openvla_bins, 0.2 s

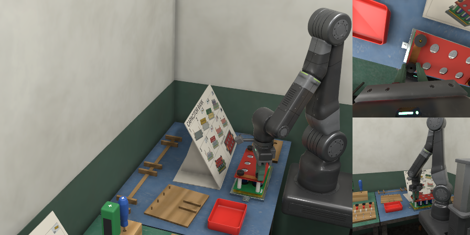R 306 211 1621, -1 90 43, -5 -43 90, 26. Base. Camera 1766, 2 -90 -43

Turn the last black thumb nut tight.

128 128 128 127 200 163 1 128 128 128
